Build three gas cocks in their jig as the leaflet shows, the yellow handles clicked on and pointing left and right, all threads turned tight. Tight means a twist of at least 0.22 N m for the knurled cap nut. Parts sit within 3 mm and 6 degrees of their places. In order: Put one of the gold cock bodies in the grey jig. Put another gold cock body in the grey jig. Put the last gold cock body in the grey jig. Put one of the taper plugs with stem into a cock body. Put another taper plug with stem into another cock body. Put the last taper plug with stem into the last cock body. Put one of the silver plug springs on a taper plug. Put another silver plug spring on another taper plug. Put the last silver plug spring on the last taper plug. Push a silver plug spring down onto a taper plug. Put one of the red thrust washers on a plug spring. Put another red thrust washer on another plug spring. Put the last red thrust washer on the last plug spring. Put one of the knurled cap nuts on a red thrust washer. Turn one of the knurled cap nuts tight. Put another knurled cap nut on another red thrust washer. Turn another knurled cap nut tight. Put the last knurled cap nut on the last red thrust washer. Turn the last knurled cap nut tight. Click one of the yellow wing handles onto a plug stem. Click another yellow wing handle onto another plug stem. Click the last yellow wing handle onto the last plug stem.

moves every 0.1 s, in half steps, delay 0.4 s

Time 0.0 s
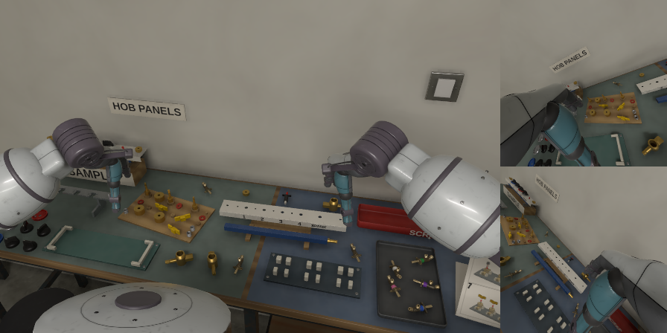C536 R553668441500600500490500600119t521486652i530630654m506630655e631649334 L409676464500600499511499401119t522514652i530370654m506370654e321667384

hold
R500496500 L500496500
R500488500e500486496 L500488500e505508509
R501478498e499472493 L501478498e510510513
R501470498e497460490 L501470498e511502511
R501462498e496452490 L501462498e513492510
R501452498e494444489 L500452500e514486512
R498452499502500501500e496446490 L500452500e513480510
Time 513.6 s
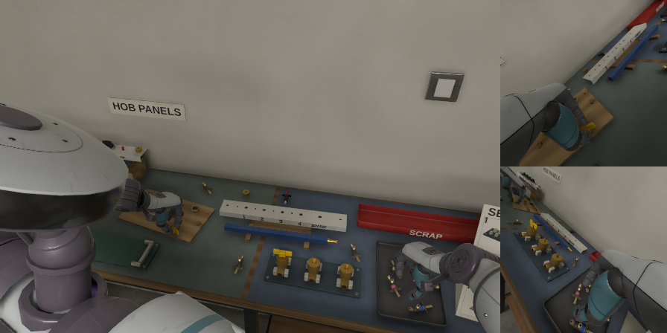C536 R597720416492599509482490598028t521524653i522591655m509554593e600622284 L432734487503600503443504418000t521457653i525428655m509446585e310638443

L585446466499490502500
L605476459500488500500m500499498e590548569
L611496455500488500500e608554574
L612500453500488500500e620558571
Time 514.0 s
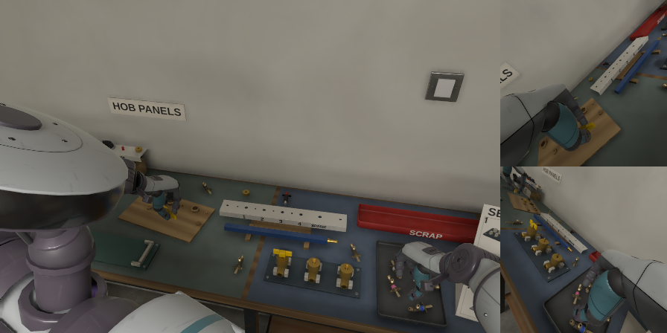C536 R597720416492599509482490598028t521524653i522591655m509554593e600622284 L434716486503600504444505417000t521457653i525428655m509446581e308633441

L612500453500486500500e629560566
L612498453500486500500e636556558
L610502452502486501500e643554548
L610500452502488501500e646550538
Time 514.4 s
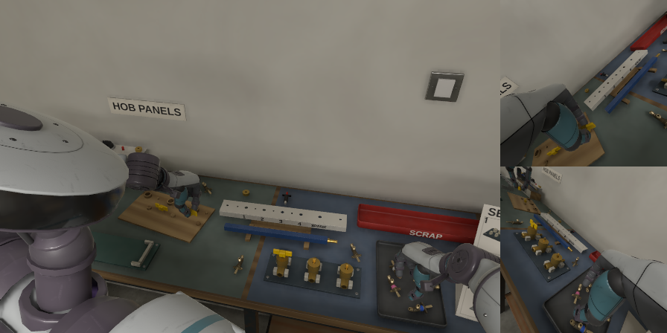C536 R597720416492599509482490598028t521524653i522591655m509554593e600622284 L453709478503600504451504413000t521457653i525428655m509445579e324641454

L610500452500488500500e650542529
L610502452500486500500e651540521
L612496453500486500500e651534510
L608500452500488500500e649534501
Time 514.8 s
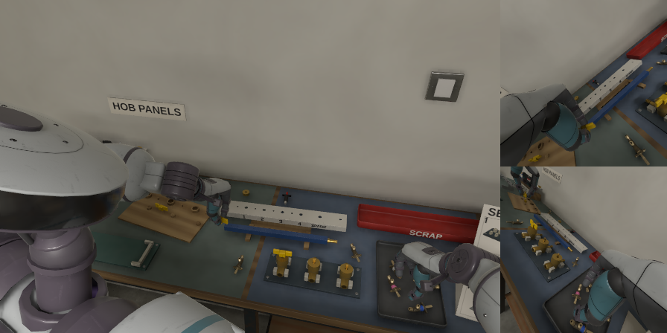C536 R597720416493599509482490598028t521524653i522591655m509554593e600622284 L476709469502600504460504409000t521457653i525428655m509444578e351653466

L610500452502488501500e646528493
L608502452502486501500e643524483
L610498452500486500500e640518475
L610502454500486500500e634516468
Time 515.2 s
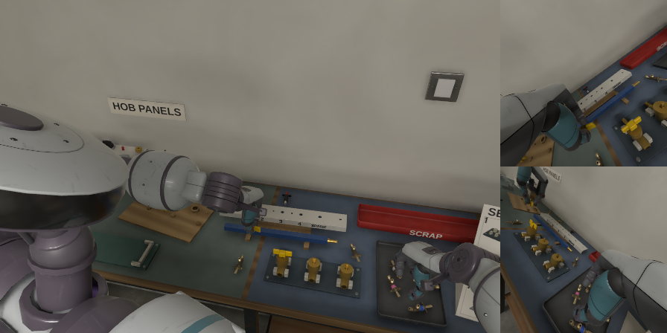C536 R597720417492599509482490598028t521524653i522591655m509554593e600622284 L500709459502600504469504405000t521457653i525428655m509444578e382662471

L597508460500488500500e615514467
L573512469503492499500
L544518481
L519518491501498498500
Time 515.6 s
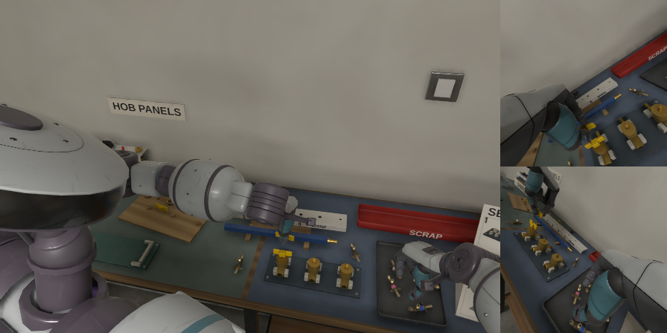C536 R597720417492599509482490598028t521524653i522591655m509554593e600622284 L523709450501600504478504402000t521457653i525428655m509444578e412667468

L505512498
L500508500
Lt504483494
hold
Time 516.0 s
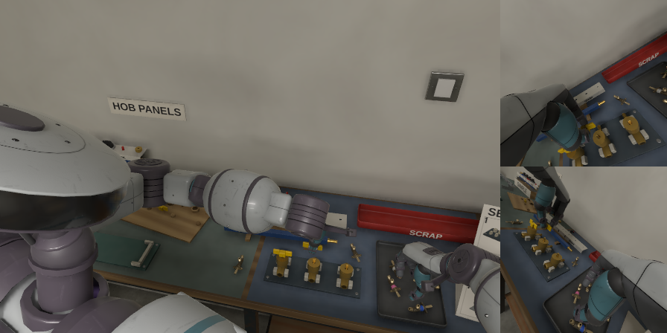C536 R597720416492599509482490598028t521524653i522591655m509554593e600622284 L539712443500600504484504401000t521457653i525428655m509444578e431669462

hold
hold
hold
L502512501500502500500
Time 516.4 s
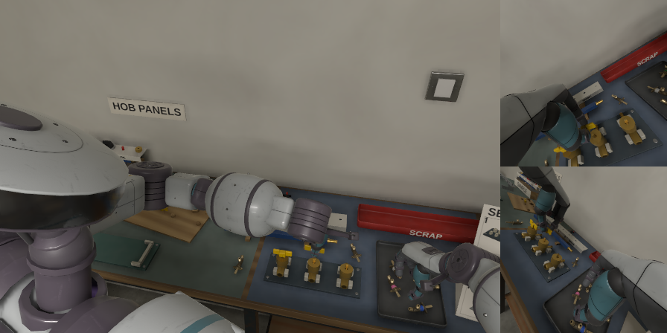C536 R597720416492599509482490598028t521524653i522591655m509554593e600622284 L540714443500600504485504401000t521457653i525428655m509444578e432671461

L503522499
L503526499500502500500
L503520499
L500512500
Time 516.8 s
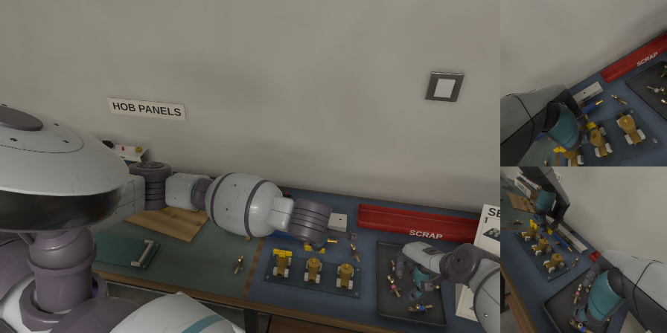C536 R597720416492599509482490598028t521524653i522591655m509554593e600622284 L540714443501600504485504401000t522456653i525428655m509444578e432671461

hold
L500500500
hold
hold
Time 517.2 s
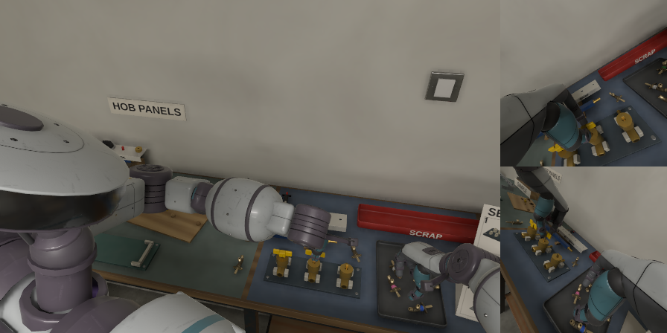C536 R597720416492599509482490598028t521524653i522591655m509554593e600622284 L540718443501600504484504401000t522456653i525428655m509444578e431673460

hold
L500502500
L500504500
L500508500e499496502
L500512500
L500512500
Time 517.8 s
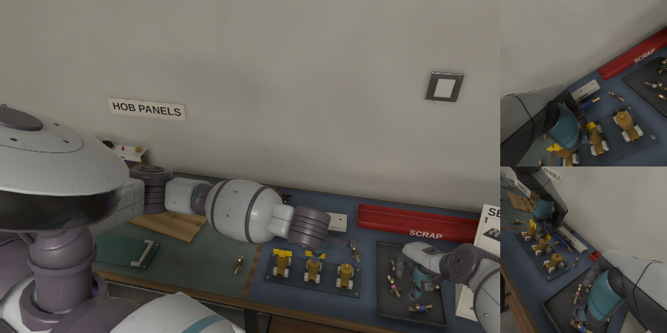C536 R597720416492599509482490598028t521524653i522591655m509554593e600622284 L540719443501600504484504401000t522456653i525428655m509444578e431673460

L498514499
L500514500
L500512500
L500510500
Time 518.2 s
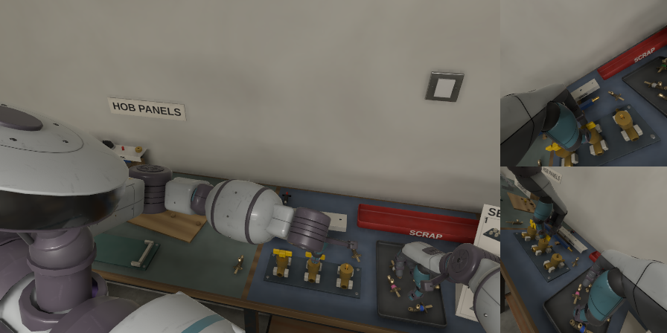C536 R597720416492599509482490598028t521524653i522591655m509554593e600622284 L540720443501600504484504401000t522456653i525428655m509444578e431673460

hold
L500500500
hold
hold
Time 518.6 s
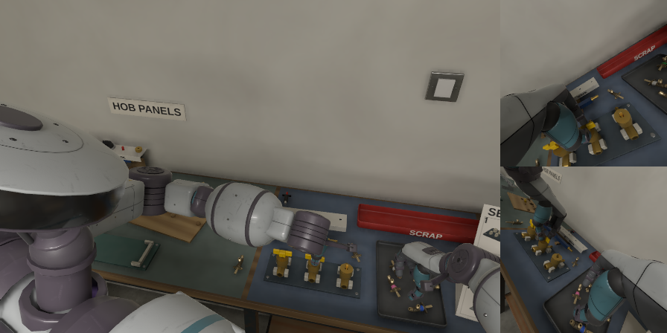C536 R597720416492599509482490598028t521524653i522591655m509554593e600622284 L540722443501600504484504401000t522456652i525428655m509444578e431674460

hold
Lt502483495i503518493
hold
Lt503472489i505529487m500500501
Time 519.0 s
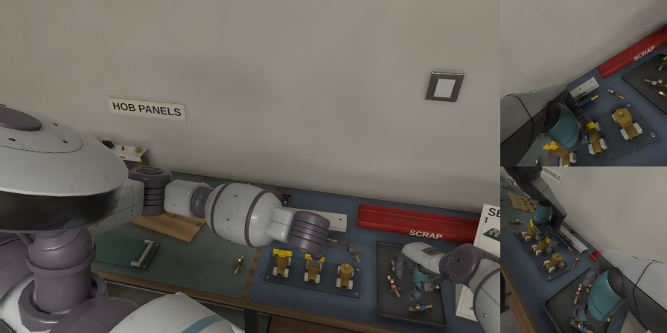C536 R597720416492599509482490598028t521524653i522591655m509554593e600622284 L540722443501600504484504401000t522456652i525428655m509444578e431674460

L500504500t506458480i508541477
L500508500t506457478i508542476
L500512500
L500516500i509542476
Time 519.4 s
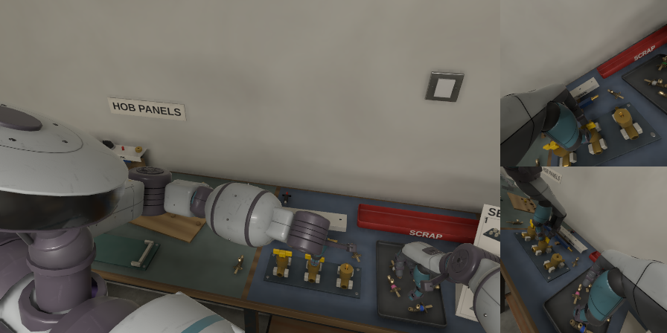C536 R597720416492599509482490598028t521524653i522591655m509554593e600622284 L540722443501600504484504401000t522457653i525429655m509444578e431674460

L500520500t507458479
L500522500
L499524502
L499524502
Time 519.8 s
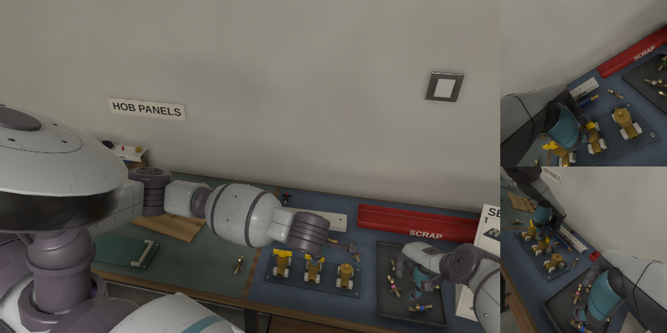C536 R597720416492599509482490598028t521524653i522591655m509554593e600622284 L540723442501600505484505401000t521455652i524429654m509444579e430674460

hold
hold
hold
L499512502t503478492i504523491
